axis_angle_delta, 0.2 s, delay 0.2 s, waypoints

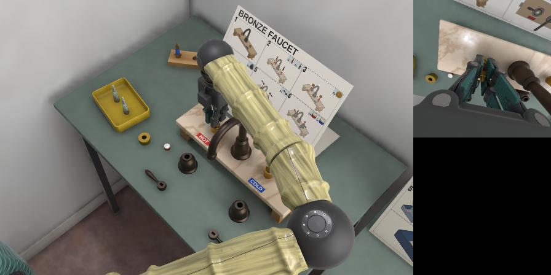R 707 -355 140, 1 -1 -100, -50 -87 0, 8. Camera -13 -563 1129, 54 18 -82, 29 -96 -1

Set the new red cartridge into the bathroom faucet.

position: 0.0 0.0 -0.9; rotation: 0.47 0.84 0.27 0.8; gripper: 0.0
